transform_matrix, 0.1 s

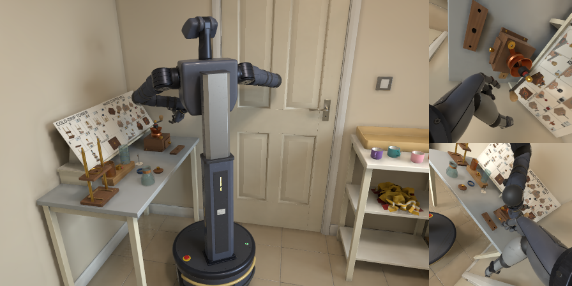R 360 -111 1047, 0 0 -100, 18 98 0, 96, tips 15 -12 123, 21 106 124, 4 106 125, -13 107 122, -28 104 102. L 519 146 987, 87 48 0, 0 1 100, 52, tips 15 -1 125, 15 -92 125, 6 -43 74, -10 -41 66, -22 -40 59. Base. Camera -1470 412 1541, 89 -26 -36, -29 -96 -3
right matrix: -0.984 0.177 0.000 0.360 0.177 0.984 0.000 -0.111 0.000 0.000 -1.000 1.047; gripper: 0.096; thumb: 0.015 -0.012 0.123; index: 0.021 0.106 0.124; middle: 0.004 0.106 0.125; ring: -0.013 0.107 0.122; little: -0.028 0.104 0.102
left matrix: -0.484 -0.002 0.875 0.519 0.875 0.005 0.484 0.146 -0.006 1.000 -0.001 0.987; gripper: 0.052; thumb: 0.015 -0.001 0.125; index: 0.015 -0.092 0.125; middle: 0.006 -0.043 0.074; ring: -0.010 -0.041 0.066; little: -0.022 -0.040 0.059
base: 0.000 0.000 0.000

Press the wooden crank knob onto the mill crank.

left matrix: -0.489 -0.005 0.872 0.499 0.872 0.003 0.489 0.135 -0.005 1.000 0.003 0.999; middle: 0.007 -0.043 0.073; ring: -0.010 -0.041 0.067; little: -0.021 -0.040 0.058
